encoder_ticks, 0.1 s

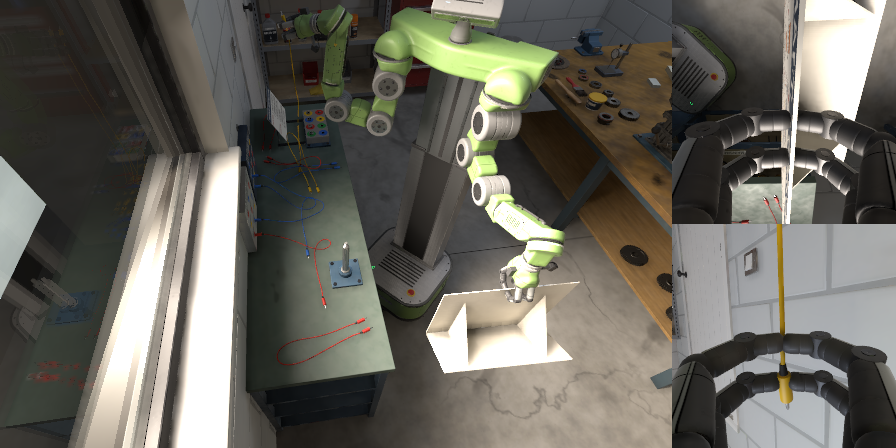R joints 62 6 85 96 94 150 26, 190 -599 670, 8 -95 -29, 100 9 0, 0, tips 19 -6 129, 18 5 129, -18 10 128, -18 -10 128. L joints 46 -17 88 46 111 159 -70, 367 493 240, 0 1 -100, 70 72 1, 0, tips 18 13 129, 18 -2 128, -18 -2 129, -18 13 129. Torso joints 761. Base. Camera 1126 437 1250, -48 -41 -78, -64 77 -1
2751,2115,3010,3144,3122,3749,2342,0,19,-6,129,18,5,129,-18,10,128,-18,-10,128,2570,1849,3053,2574,3306,3853,1256,0,18,13,129,18,-2,128,-18,-2,129,-18,13,129,761,0,0,2048

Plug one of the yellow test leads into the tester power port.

2742,2170,3029,3089,3103,3737,2340,0,19,14,112,18,-25,102,-18,-18,105,-18,18,105,2571,1846,3055,2578,3307,3853,1256,0,18,3,122,18,15,113,-18,15,114,-18,-5,117,761,0,0,2048
